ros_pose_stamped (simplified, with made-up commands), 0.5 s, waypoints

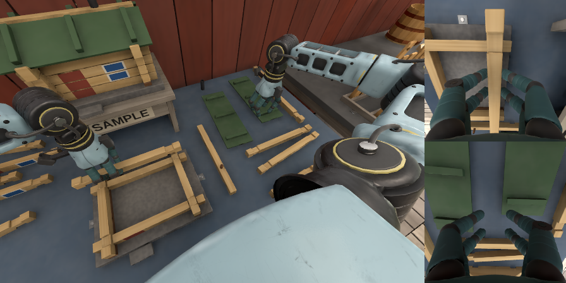R 394 -475 885, 0 3 -100, -17 -99 -3, 35, tips 19 -25 131, 19 26 131, -19 25 131, -19 -25 131. L 444 68 914, 0 0 -100, 99 -17 0, 15, tips 18 15 129, 19 -17 130, -19 -17 130, -19 15 130. Base. Camera 113 -44 1338, 47 -33 -82, -57 -82 0
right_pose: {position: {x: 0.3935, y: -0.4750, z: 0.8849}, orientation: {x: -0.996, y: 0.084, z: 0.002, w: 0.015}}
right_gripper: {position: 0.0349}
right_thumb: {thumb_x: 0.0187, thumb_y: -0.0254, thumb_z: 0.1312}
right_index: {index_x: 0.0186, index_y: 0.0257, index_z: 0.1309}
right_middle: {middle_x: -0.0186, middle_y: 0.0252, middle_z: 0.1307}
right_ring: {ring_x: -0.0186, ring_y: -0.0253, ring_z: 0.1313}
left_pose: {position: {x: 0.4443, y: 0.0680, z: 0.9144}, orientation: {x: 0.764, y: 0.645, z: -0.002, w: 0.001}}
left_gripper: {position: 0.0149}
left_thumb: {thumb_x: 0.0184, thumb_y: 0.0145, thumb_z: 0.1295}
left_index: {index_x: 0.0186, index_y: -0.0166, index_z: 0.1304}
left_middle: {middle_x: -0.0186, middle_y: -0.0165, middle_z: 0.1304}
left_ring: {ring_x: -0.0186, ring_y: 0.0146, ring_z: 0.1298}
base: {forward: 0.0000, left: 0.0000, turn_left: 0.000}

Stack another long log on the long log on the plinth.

right_pose: {position: {x: 0.4124, y: -0.6265, z: 0.8777}, orientation: {x: -0.996, y: 0.086, z: 0.000, w: 0.002}}
right_gripper: {position: 0.0354}
right_thumb: {thumb_x: 0.0187, thumb_y: -0.0254, thumb_z: 0.1313}
right_middle: {middle_x: -0.0186, middle_y: 0.0252, middle_z: 0.1306}
right_ring: {ring_x: -0.0186, ring_y: -0.0253, ring_z: 0.1314}
left_pose: {position: {x: 0.4404, y: 0.0579, z: 0.8998}, orientation: {x: 0.764, y: 0.645, z: -0.006, w: 0.003}}
left_gripper: {position: 0.0006}
left_thumb: {thumb_x: 0.0184, thumb_y: -0.0121, thumb_z: 0.1151}
left_index: {index_x: 0.0186, index_y: 0.0242, index_z: 0.1015}
left_middle: {middle_x: -0.0186, middle_y: 0.0243, middle_z: 0.1024}
left_ring: {ring_x: -0.0186, ring_y: -0.0249, ring_z: 0.1030}
